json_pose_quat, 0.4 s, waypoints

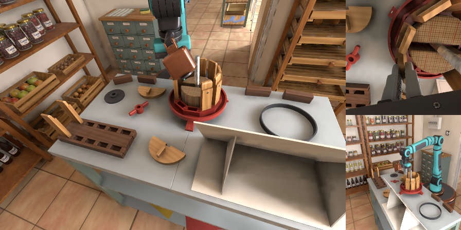R 676 -96 174, 0 0 -100, 11 99 0, 8. Camera 1179 -123 508, -68 0 -74, 11 99 -10
{"arm": {"position": [0.676, -0.096, 0.174], "rotation": [0.001, -0.057, -0.998, -0.001], "gripper": 0.008}}

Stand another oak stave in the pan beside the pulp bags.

{"arm": {"position": [0.677, -0.096, 0.171], "gripper": 0.028}}
